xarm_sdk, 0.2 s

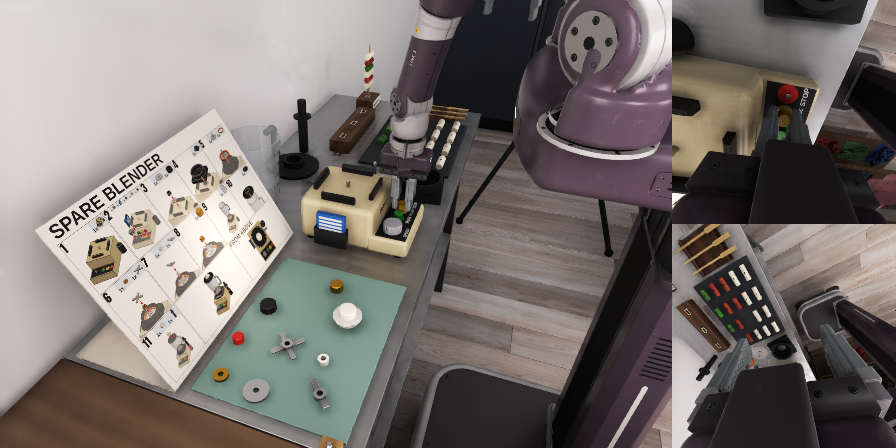R 208 -475 370, 0 -1 -100, -97 25 0, 94. L 335 -70 67, 0 1 -100, -100 0 0, 17. Base. Camera 156 784 632, 29 -76 -58, -93 -35 -1
right.set_servo_cartesian([208.2, -475.3, 369.8, -179.7, -0.3, -104.4])
right.set_gripper_position(850)
left.set_servo_cartesian([334.7, -70.1, 66.8, 179.9, 0.4, -89.9])
left.set_gripper_position(157)
base.move(0.0, 0.0, 0.0)

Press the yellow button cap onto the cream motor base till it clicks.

right.set_servo_cartesian([208.1, -475.5, 369.7, -179.7, -0.3, -104.4])
left.set_servo_cartesian([334.1, -70.4, 64.0, 179.9, 0.4, -89.9])
left.set_gripper_position(0)
base.move(0.0, 0.1, 0.0)
